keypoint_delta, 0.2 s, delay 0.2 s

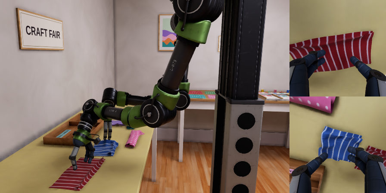R -205 440 1232, -7 100 2, 25 4 -97, 49, tips 0 -34 145, 12 33 146, -12 33 147. L -270 470 960, -7 100 -1, -43 -4 -90, 62, tips 0 40 145, 12 -39 146, -12 -39 147. Base. Camera 1326, 0 18 98, 100 -1 0

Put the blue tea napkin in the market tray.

R487503543532504503496499489t500500500i500500500m500499500 L484525521533503490496498512t500500500i500500500m500500500 B500500500
